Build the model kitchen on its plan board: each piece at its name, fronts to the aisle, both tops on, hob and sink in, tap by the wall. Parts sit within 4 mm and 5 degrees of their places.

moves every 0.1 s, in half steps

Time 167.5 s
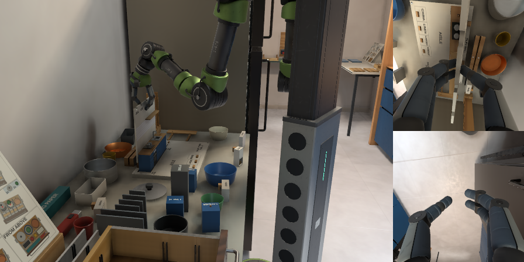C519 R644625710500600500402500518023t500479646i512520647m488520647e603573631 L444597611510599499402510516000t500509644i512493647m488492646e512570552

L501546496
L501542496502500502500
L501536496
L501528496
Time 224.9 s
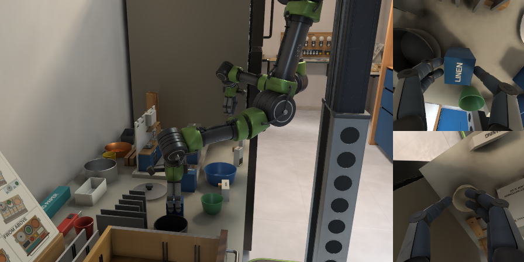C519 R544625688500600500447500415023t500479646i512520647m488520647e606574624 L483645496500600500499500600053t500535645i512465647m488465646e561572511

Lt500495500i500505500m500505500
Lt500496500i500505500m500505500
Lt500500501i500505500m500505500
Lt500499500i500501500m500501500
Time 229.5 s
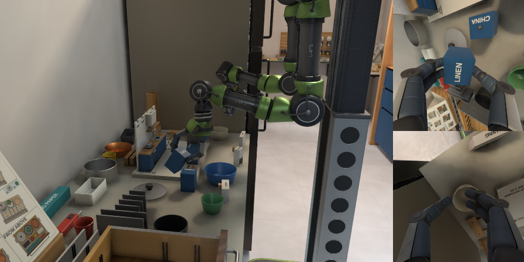C519 R544625688500600500447500415023t500479646i512520647m488520647e605574624 L487619535446584509573552456043t500530645i512470647m488470647e588574518

L508492549465568493500
L508492549467568492500
L506492549467570490500
L506492549467570488500
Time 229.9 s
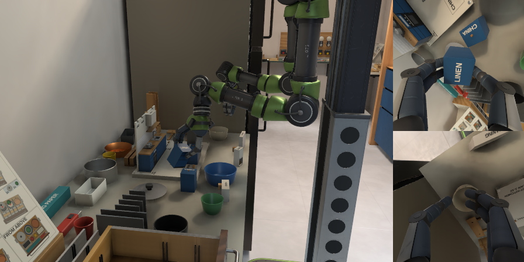C519 R544625688500600500447500415023t500479646i512520647m488520647e605574624 L488618543454588512552537423043t500530645i512470647m488470647e584574518

L506492549470570486500
L506492547470570484500
L506492547470570480500
L504492547473570478500
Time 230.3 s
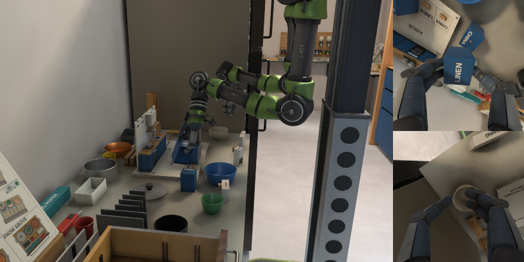C519 R544625688500600500447500415023t500479646i512520647m488520647e605574624 L489618551467594512521519404043t500530645i512470647m488470647e579574521

L504492547473570474500
L502492545476568471500
L502492545476566467500
L504492545478568467500
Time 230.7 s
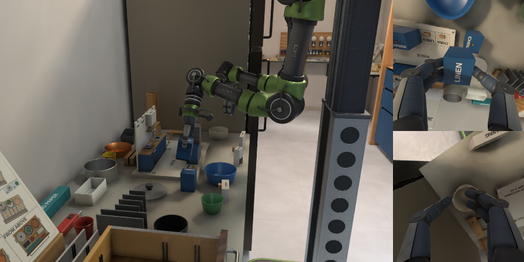C519 R544625688500600500447500415023t500479646i512520647m488520647e605574624 L490617558486599507485505401043t500530645i512470647m488470647e572574525

L504492545482570471500
L506492547486574480500
L508494547493576489500
L510494550499578496500
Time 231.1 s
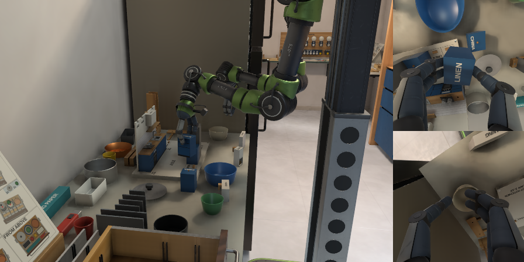C519 R544625688500600500447500415023t500479646i512520647m488520647e606574624 L490616566500600501448501414043t500530645i512470647m488470647e568573529

L510492550500578500500
L508492549502580502500
L508492549502580502500
L507492551502580500500
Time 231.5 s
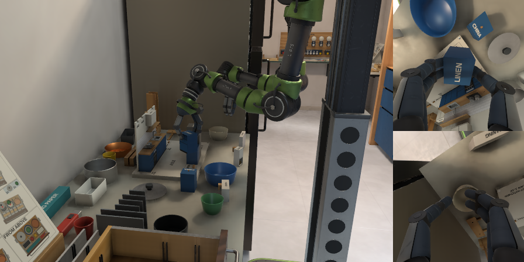C519 R544625688500600500447500415023t500479646i512520647m488520647e606574624 L492615574501600500417501444043t500530645i512470647m488470647e571573528

L508492549502580500500
L508494549502580500500
L508496549502578502500
L506506547502574502500
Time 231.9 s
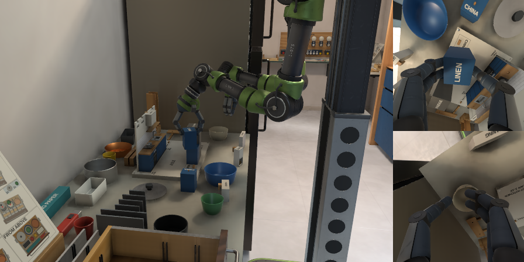C519 R544625688500600500447500415023t500479646i512520647m488520647e605574624 L492614582502600500401502485043t500530645i512470647m488470647e572573527

L507524541502566502500
L506550529502546500500
L504572519
L503584510502510500500
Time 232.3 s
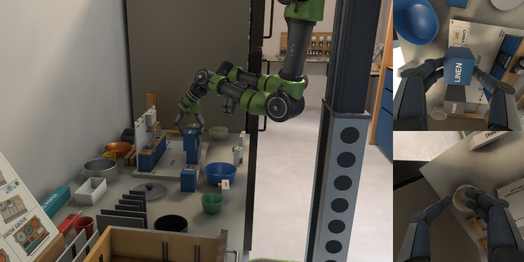C519 R544625688500600500447500415023t500479646i512520647m488520647e605574624 L493621588501600500401501514043t500530645i512470647m488470647e573573527

L503586506
L503576504
L505564505
L504542502
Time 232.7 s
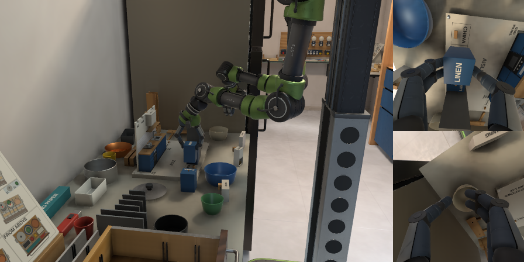C519 R544625688500600500447500415023t500479646i512520647m488520647e605574624 L493634589501600500401501515043t500530645i512470647m488470647e573573527

L502524500
hold
Lt500480494m500518494
hold
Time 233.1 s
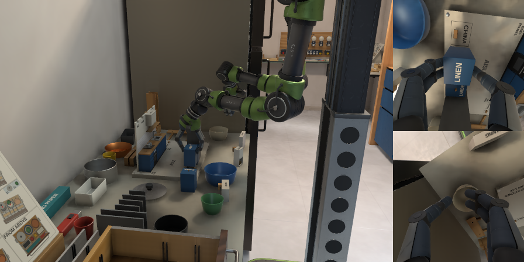C519 R544625688500600500447500415023t500479646i512520647m488520647e606574624 L493637589501600501401501515043t500530645i512470647m488470647e573573527

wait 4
L502498498
hold
hold
L502502498498502500500
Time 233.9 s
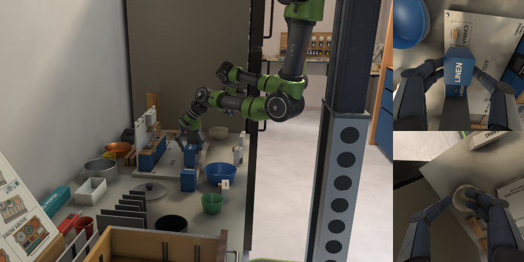C519 R544625688500600500447500415023t500479646i512520647m488520647e605574624 L493637589501600501401501515043t500530645i512470647m488470646e573573527

L502504498
L502506498
L502506498
L502506498
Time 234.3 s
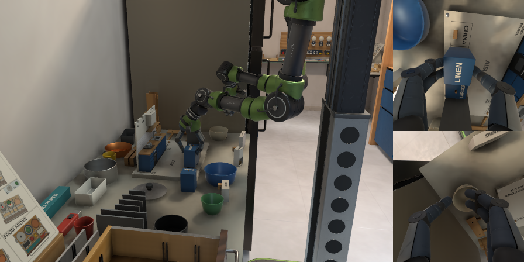C519 R544625688500600500447500415023t500479646i512520647m488520647e605574624 L493638589501600500401501516043t500530645i512470647m488470646e573573527

L502508498
L502510498
L502510498
L502510498
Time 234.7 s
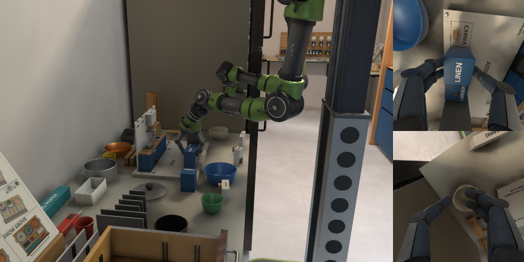C519 R544625688500600500447500415023t500479646i512520647m488520647e605574624 L493640589501600500401501516043t500530645i512470647m488470646e572573527

L502510498
hold
hold
hold
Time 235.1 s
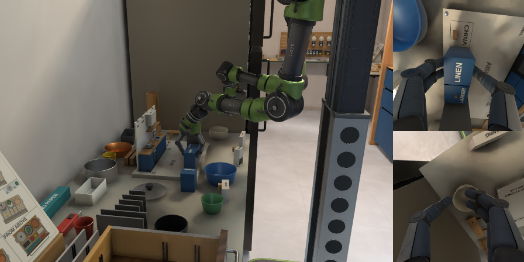C519 R544625688500600500447500415023t500479646i512520647m488520647e605574624 L493641589501600500401501516043t500530645i512470647m488470646e572573528

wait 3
L502500498t500485496i500514497m500514497
Lt500495499i500505499m500505499
Lt500501500i500499500m500499500
Lt500502500i500498500m500498500
Lt500503500i500497500m500497500
Li500497500m500497500
Lm500498500
Lt500501500
R498498498t500501500i500499500m500499500 L502494498t500504500i500496500m500497500
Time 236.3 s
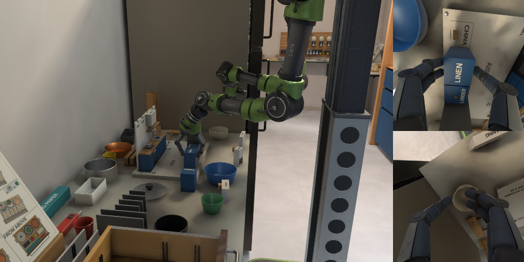C519 R544625688500600500447500415023t500479646i512520647m488520647e605574624 L493641589501600500401501516051t500534645i512466647m488466646e572573528

R477492503500498502500 L502474498t500504501
R451484508501494504500 L502448498m500497501
R413472515501490508500i500499500 L502420496
R385464519503486510500 L509404489t500504500i500497500m500496500
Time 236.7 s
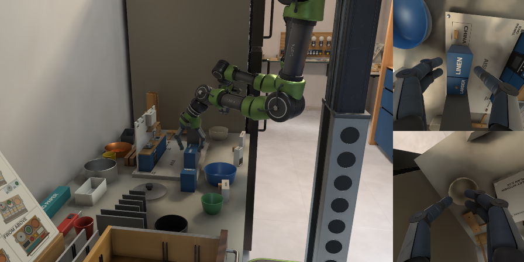C519 R536622690498600500450499414022t500480646i512519647m488519647e602574627 L494633589501600500401501516059t500538646i512463647m488463647e573573527

R366460523502484512500 L538422455498494500500i500497500
R356456524502484512500 L569450418500490500500m500497500
R354454523504484513500 L595478387500486500500
R352452523504484515500 L607490373500484502500
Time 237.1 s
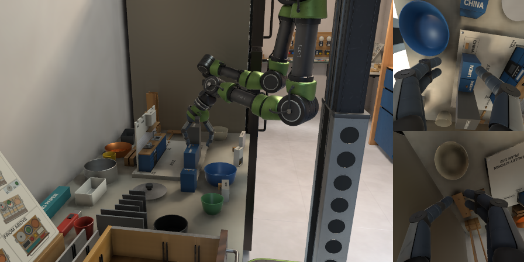C519 R512616694491600501458498409021t500480646i512519647m488519647e587573635 L503625577501600500401501511065t500542645i512460646m488460647e582574519

R352452523504482515500 L610496371500484502500
R350454525504482515500 L605498378500486500500
R350454525504482513500 L586500400500488500500
R350456525504484513500 L564500424500490500500
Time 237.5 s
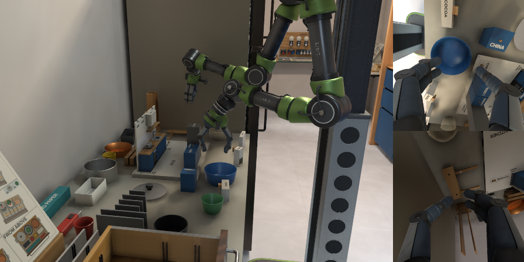C519 R488609698484599502467497406021t500480646i512519647m488519647e570569642 L519625559500600500400500503065t500542645i512460646m488459647e600570503

R350454525506484513500 L540500455
R349454527506484515500
R351454527506484515500
R352454525506484515500 L504500497
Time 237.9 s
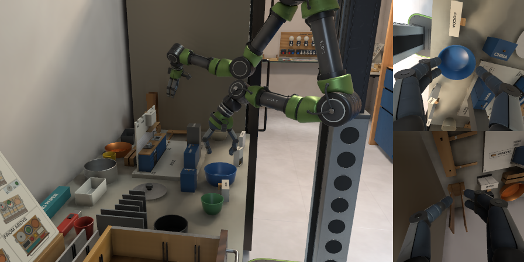C519 R464602702477597504475498403021t500480646i512519647m488519647e553560648 L522625555500600500400500501065t500542645i512460646m488459647e606568498

R358454524506484513500
R366458521506484513500
R395466517505488511500
R424474512503492508500
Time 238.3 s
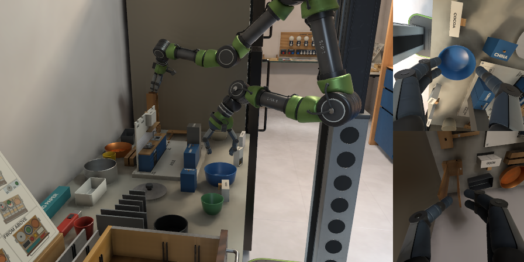C519 R443596706471596504483499401021t500480646i512519647m488519647e538548653 L522625555500600500400500501065t500542645i512460646m488459647e606568498

R455482506503494506500
R475488505
hold
hold
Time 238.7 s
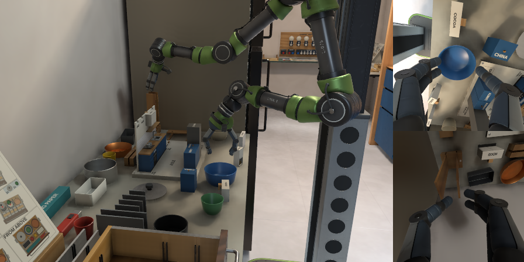C519 R439595707469595505485500401021t500480646i512519647m488519647e534543654 L523625555500600500400500501065t500542645i512460646m488459647e606568498

hold
hold
R500516498
R498534498
R498550498
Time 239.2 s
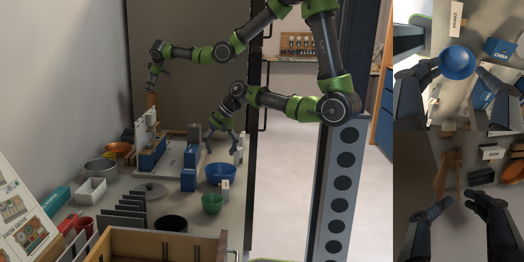C519 R438598707469595505485500401021t500480646i512519647m488519647e533543655 L523625555500600500400500501065t500542645i512460646m488459647e606568498

R500552498
R500548498
R502538498
R502524498
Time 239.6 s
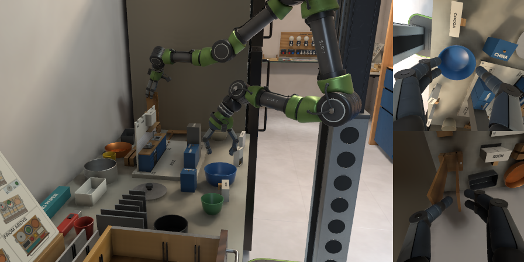C519 R438606707469595505485500401021t500480646i512519647m488519647e532542655 L523625555500600500400500501065t500542645i512460646m488459647e606568498

hold
hold
Rt500504500i500496500m500496500
Rt500505500i500495500m500495500
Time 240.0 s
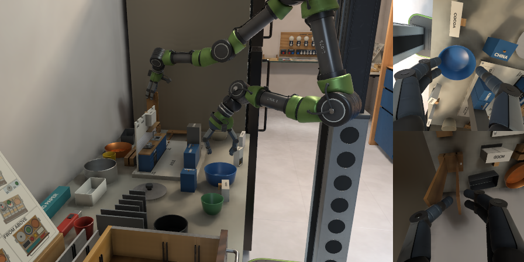C519 R438607707469595505485500401018t500482646i512517647m488517647e532542655 L523625555500600500400500501065t500542645i512460646m488459647e606568498

Rt500505500i500495500m500495500
Rt500505500i500495500m500495500
Rt500505500i500495500m500495500
Rt500505500i500495500m500495500
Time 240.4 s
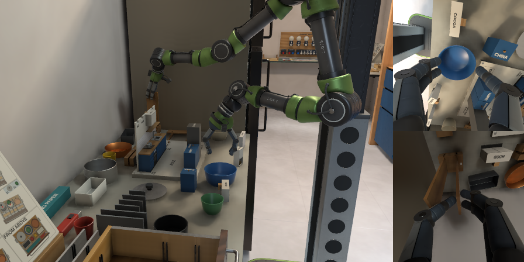C519 R438607707469595505485500401006t500488646i512511647m488512647e532542655 L523625555500600500400500501065t500542645i512460646m488459647e606568498

Rt500505500i500495500m500495500
Rt500505500i500495500m500495500
Rt500501500i500499500m500499500
Rt500508496i500494497m500494497
Rt500514492i500489494m500489494
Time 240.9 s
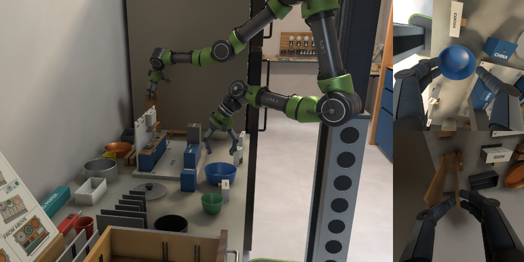C519 R438607707469595505485500401001t500491646i512509647m488509647e532542655 L523625555500600500400500501065t500542645i512460646m488459647e606568498

R502498498t500519489i500485492m500485492
R502494498t500518490i500485493m500486493
R502484498
R502472498t500517491
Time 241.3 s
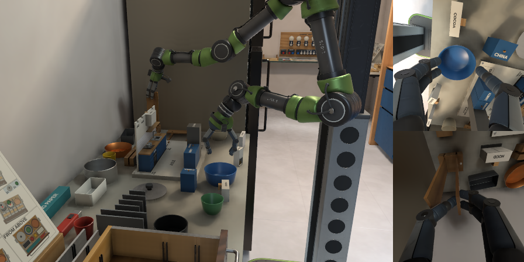C519 R438606707469595505485500401000t500492645i512508646m488508646e532542655 L522625555500600500400500501065t500542645i512460646m488459647e606568498

R502456498
R502444498
R502440498
R502446498
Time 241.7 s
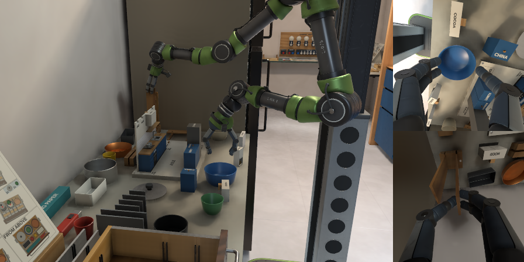C519 R438598707469595505485500401000t500492645i512508646m488508646e533543655 L523625555500600500400500501065t500542645i512460646m488459647e606568498

R502460498
R502476498
hold
hold
